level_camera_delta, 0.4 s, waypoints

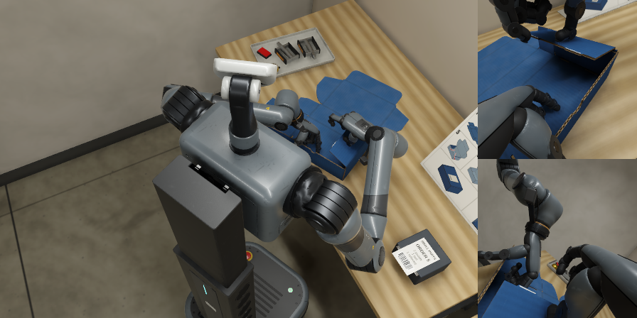R 278 1292 931, -32 86 39, -53 -50 68, 30, tips 17 15 108, 27 78 109, 6 44 75, -13 40 67. L 170 1387 919, -14 90 -41, -86 -32 -40, 76, tips 16 22 117, 28 -98 125, 6 -44 75, -13 -40 66. Base. Camera 2219, -4 84 54, 100 5 0

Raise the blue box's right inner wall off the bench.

R533466476486498489501t501500500i500500500m500500500r500500500 L497515499498500503485t498496502i500499500m500499499r500500500 B500500500
